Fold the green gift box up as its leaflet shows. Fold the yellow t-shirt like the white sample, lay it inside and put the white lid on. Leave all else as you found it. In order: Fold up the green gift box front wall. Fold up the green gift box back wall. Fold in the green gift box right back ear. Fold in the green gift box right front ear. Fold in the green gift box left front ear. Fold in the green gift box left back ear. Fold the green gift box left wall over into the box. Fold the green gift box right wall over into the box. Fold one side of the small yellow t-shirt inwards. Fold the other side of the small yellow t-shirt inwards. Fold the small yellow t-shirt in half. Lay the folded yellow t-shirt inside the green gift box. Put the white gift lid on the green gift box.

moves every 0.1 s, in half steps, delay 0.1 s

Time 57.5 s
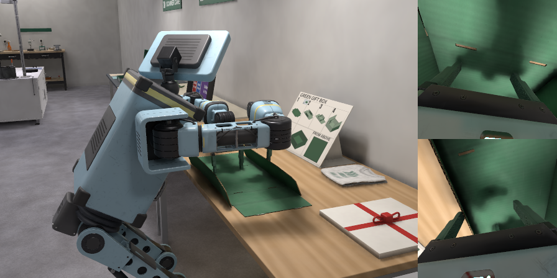C516 R544638634497600499406497466110e552584558 L519651652507598480595499531110e479593732

R481522494
R488516496
hold
hold
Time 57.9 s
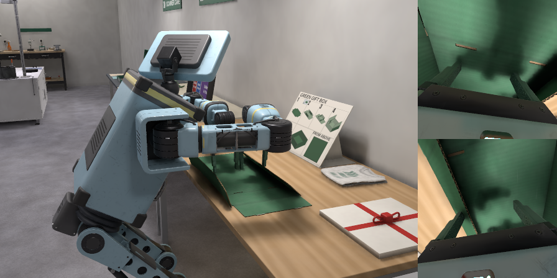C516 R540641632498600499406497466110e552586557 L519651652507598480595499531110e479593732

hold
hold
hold
hold
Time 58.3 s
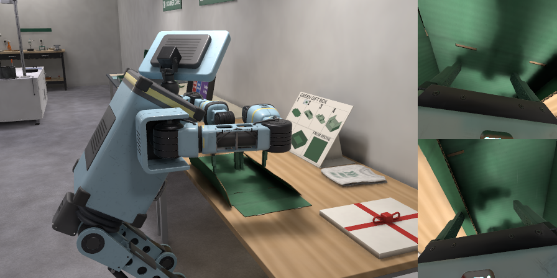C516 R540641632497600499406497466110e552586557 L519651652507598480595499531110e479593732

hold
hold
hold
hold
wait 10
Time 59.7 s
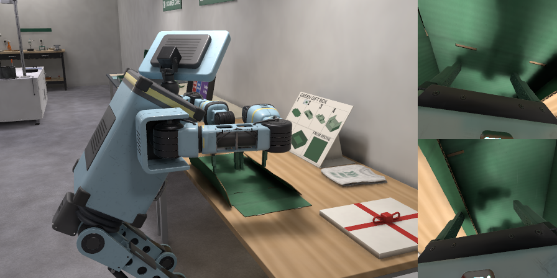C516 R540641632497600499406497466110e552586557 L519651652507598480595499531110e479593732

hold
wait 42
R508498504
R515490507
R525484510
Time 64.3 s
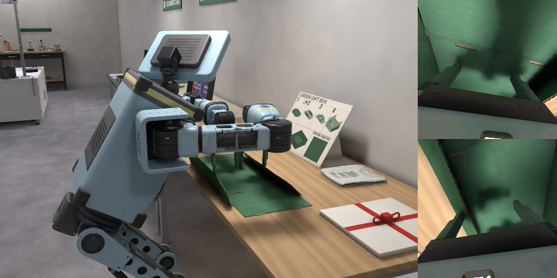C516 R541640632497600499406497466110e552586557 L519651652507598480595499531110e479593732

R530482512e498484507
R535486513
R536492512
R538498511
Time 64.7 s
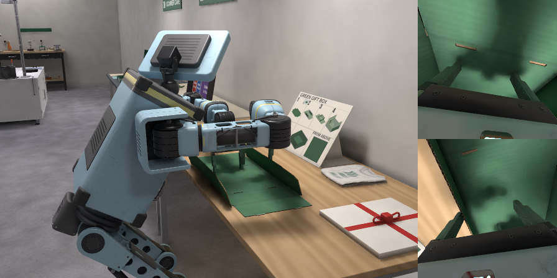C516 R547637635496600499406496466110e552583558 L519651652507598480595499531110e479592732

R540502509
R540504509
R542506504
R544512492
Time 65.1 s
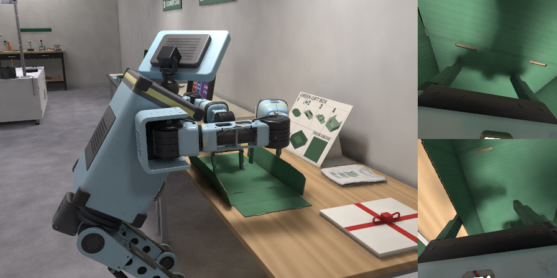C516 R555637636496600499406496466110e551584561 L519651652507598480595499531110e479592732

R544518480
R536516472
R527512464e505500468
R527512452e505498451
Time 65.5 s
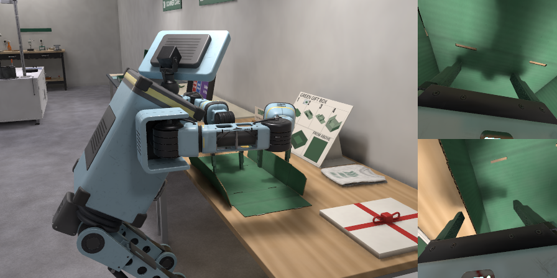C516 R563640631496600499406496466110e552586557 L519651652507598480595499531110e479592732

R530514438e505504438
R530514431e504506435
R527512430e500504438
R527508430e497502435
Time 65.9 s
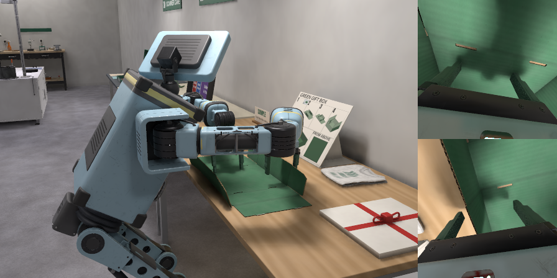C516 R570643615496600499406496466110e553586542 L519651652507598480595499531110e479593732

R527506430
R525508435
R522506443
R517506455
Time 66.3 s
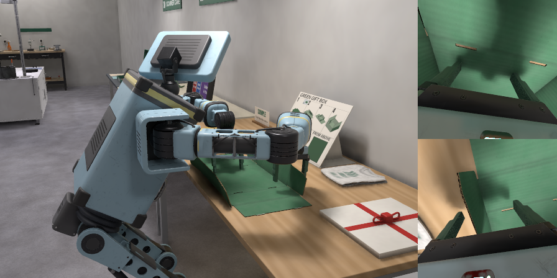C516 R574643602496600499406496466110e552587532 L519651652507598480595499531110e479593732

R512504470
R507504485
hold
hold
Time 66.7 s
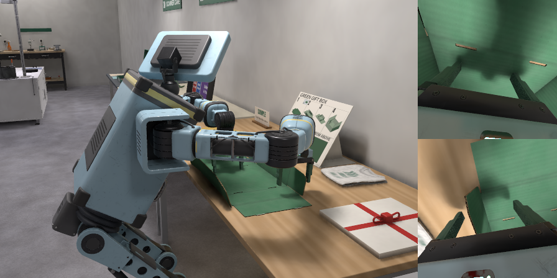C516 R576644596496600499406496466110e550587525 L519651652507598480595499531110e479593732

hold
R486502490
R468502478
R461502474e489494466
R462502478
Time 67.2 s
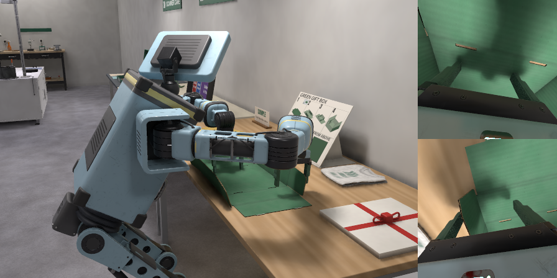C516 R572644594496600498406496466110e550588522 L519651652507598480595499531110e479593732

R462502484
R459504487 L498530501
R457502493
R455502500
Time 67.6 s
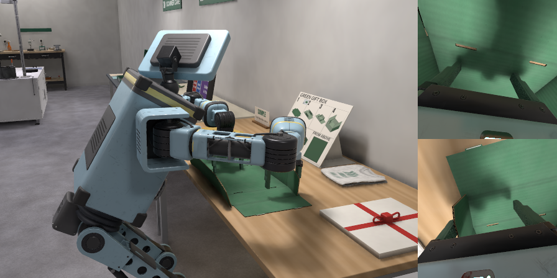C516 R563644590497600499406496466110e547587516 L519651652507598480595499531110e478592732

R455502506
R454502513
R455502523e508496521
R458502531
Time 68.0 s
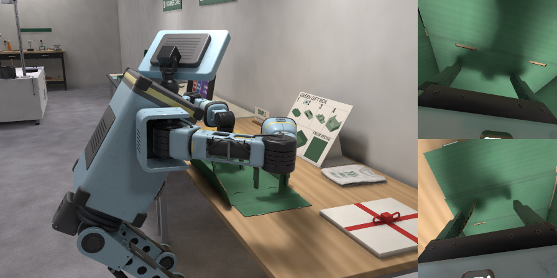C516 R553644591497600499406496466110e547588515 L519651652507598480595499531110e479592732

R463502539
R469500543
R478500544 L498528501
R486502543
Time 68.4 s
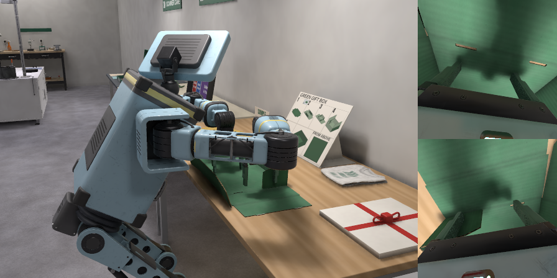C516 R545644599496600499406496466110e550587523 L519651652507598480595499531110e479593732

R492502541
R496502540
R501500538
R505500532e504494528
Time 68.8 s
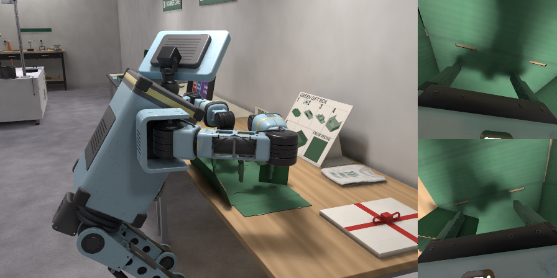C516 R542644608496600499406496466110e552588532 L519651652507598480595499531110e479593732

R505502519
hold
R503502501
hold
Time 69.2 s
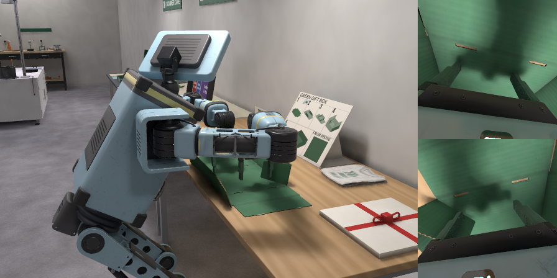C516 R542644612496600499406496466110e552587536 L519651652507598480595499531110e479593732

hold
hold
hold
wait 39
R501502491
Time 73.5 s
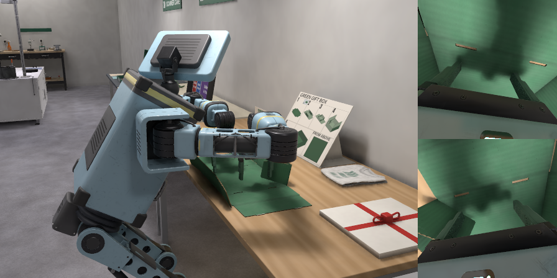C516 R543644612496600499406496466110e552587536 L519651652507598480595499531110e479593732

R498502477
R501500463
R507500455
R514502450
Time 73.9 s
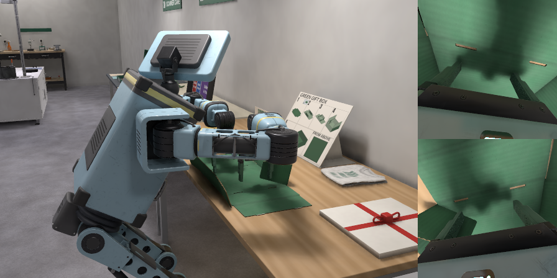C516 R542644607496600499406496466110e552588531 L519651652507598480595499531110e479593732

R522502451
R530502455
R534500460e488492462
R536488470
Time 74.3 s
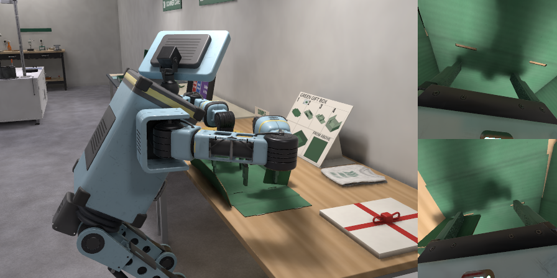C516 R547644595496600499406496466110e548587518 L519651652507598480595499531110e479593732

R533472479
R522462490
R511454500
R506438504
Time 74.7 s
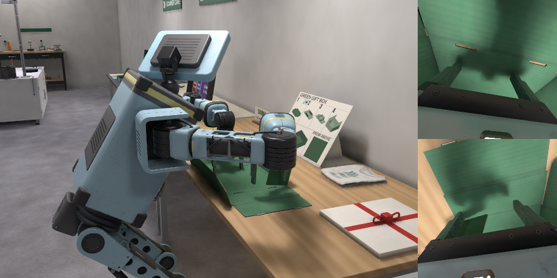C516 R552639591496600499406496466110e547585515 L519651652507598480595499531110e479593732

R505426507
R495434517e503462514
R480452527500500500500
R462474542501500497500
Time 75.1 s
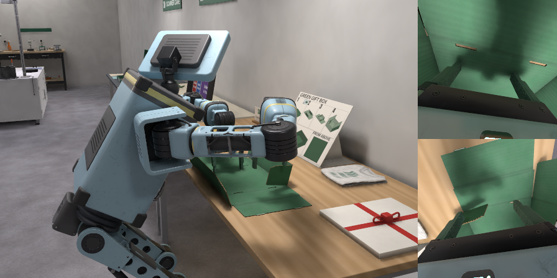C516 R552624593496600499406496466110e548578518 L519651652507598480595499531110e479593732

R447492554500500496500
R441500558500500496500
R439502559501500497500
R439502559503500497500e507486566
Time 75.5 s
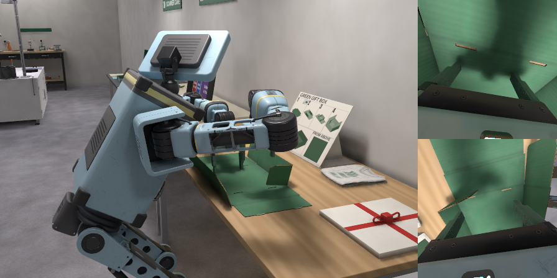C516 R542621604499600499406499466110e550574528 L519651652507598480595499531110e479593732

R441502558502500495500e504480569
R445502552
R451502546501500497500
R463502537
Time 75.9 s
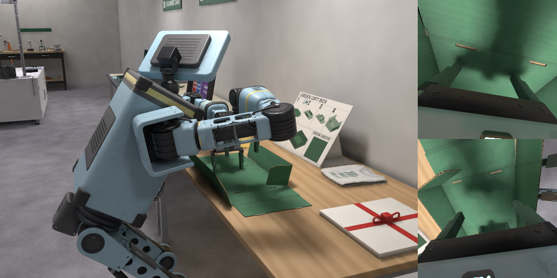C516 R528621616503600501406503466110e551571543 L519651652507598480595499531110e479593732

R474500527
R488500515
hold
hold
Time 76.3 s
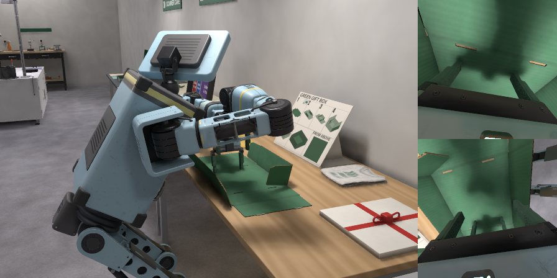C516 R522621622504600501406504466110e551570551 L519651652507598480595499531110e479593732

hold
L501504502
hold
L503498501
L508490504
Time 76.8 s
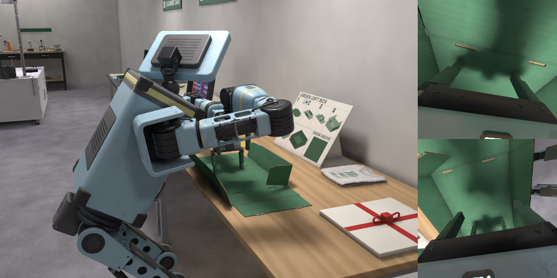C516 R522621622503600501406504466110e551570551 L519651653507598480595500532110e479593732

L524490508
L534496511
L538500511
L537502514
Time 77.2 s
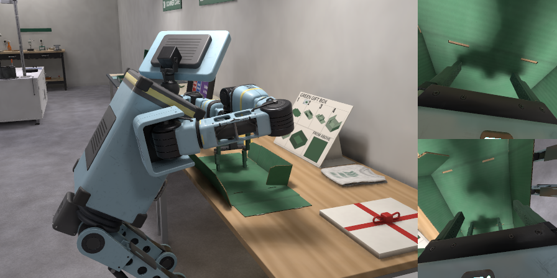C516 R522621622504600501406504466110e551570551 L523649654507598480595500532110e479592731

L530504512
L522504507
L511502502
hold
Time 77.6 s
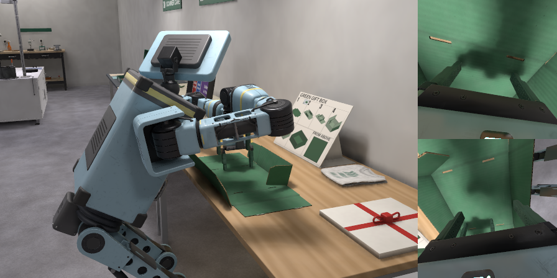C516 R522621622504600501406504466110e551570551 L530650657507598480595500532110e481592730

hold
L500502500
L500506500
L500510500
L500510500
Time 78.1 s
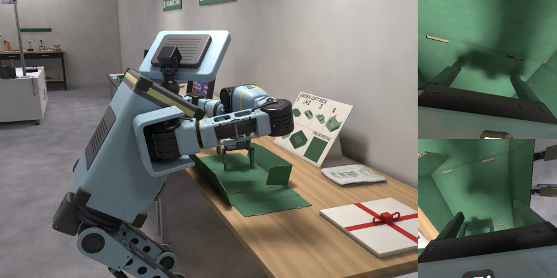C516 R522621622504600501406504466110e551570551 L530651656507598480595500532110e481593730

L500512500
hold
hold
L505512502
L510512505
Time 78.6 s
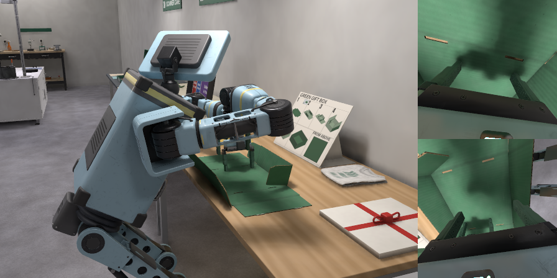C516 R522621622504600501406504466110e551570551 L530651656507598480595500532110e481593730

L521512509
L528512511
L533512513
L535512515
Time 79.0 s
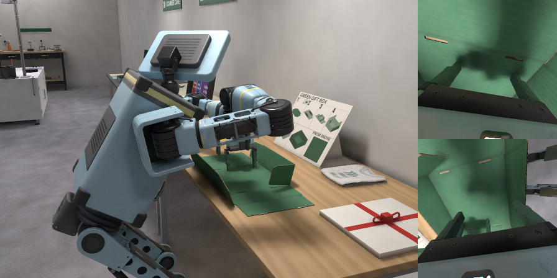C516 R522621622504600501406504466110e551570551 L534651658507598480595500532110e482593729

L537512514
L537512514
L533512513
L528512513
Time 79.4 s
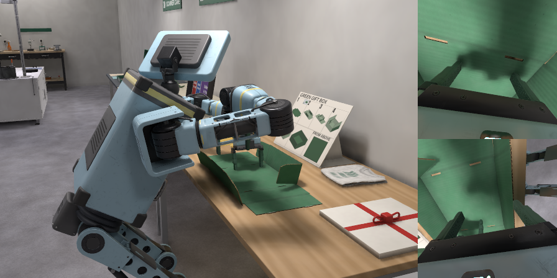C516 R522621622504600501406504466110e551570551 L542651660507598480595500531110e484594727

L523512511
L518512508
hold
hold
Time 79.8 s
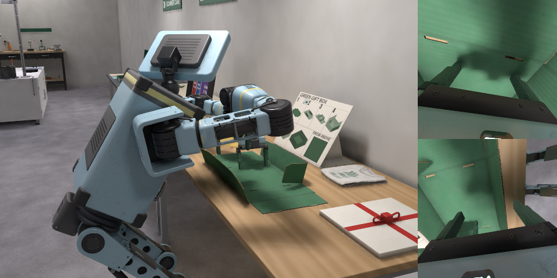C516 R522621622504600501406504466110e551570551 L546651662507598480595500531110e486594725

hold
L501516504
L501520504
L501522504
L501524504
L501526504
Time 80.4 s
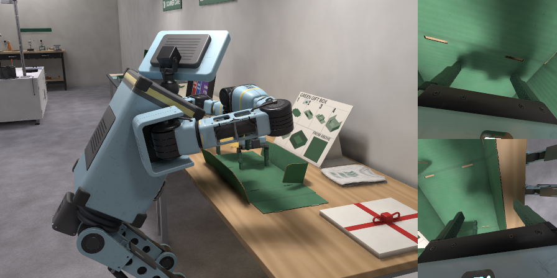C516 R522621622504600501406504466110e551570551 L547651662507598480595500532110e486594725

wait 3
R503514503
R501526504
R502538506502502499500
R503546508
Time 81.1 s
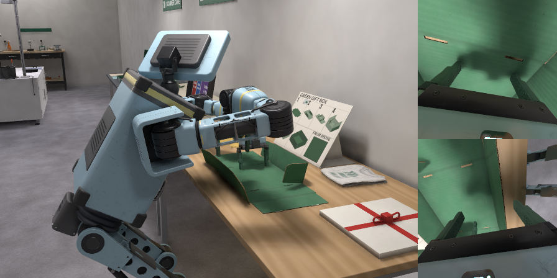C516 R522623622504600501406504466110e551572552 L547651662507598480595500532110e486594725

R505548509
R508544510500502500500
R518532513
R526518514
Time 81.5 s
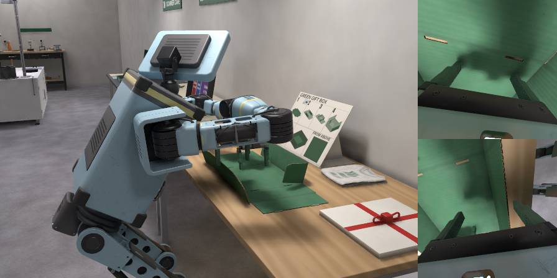C516 R522634624504600502405504468110e552579553 L547651662507598480595500532110e486594725

R528508511
R525504510
R525504510
R530504512
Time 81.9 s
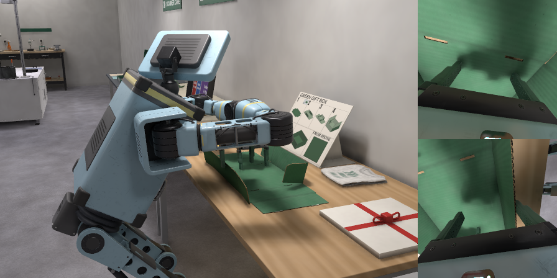C516 R527635626504600502405504468110e552580553 L547651662507598480595500532110e486594725

R535504513e499492503
R535504513e499492503
R535508513e500504504
R535512513
